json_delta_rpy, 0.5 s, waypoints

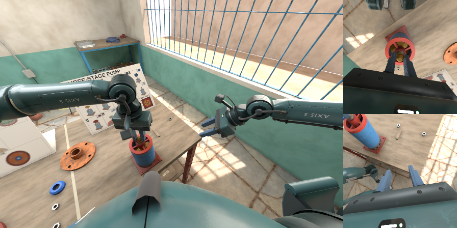R 397 -194 150, 29 56 -77, 89 -45 1, 46. L 378 71 171, 0 0 -100, 22 98 0, 21. Base. Camera 111 -12 531, 72 -11 -68, -15 -99 0

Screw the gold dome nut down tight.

{"left": {"rotation": {"roll": 0.0, "pitch": 0.0, "yaw": -8.4}, "grip": 0.11}}
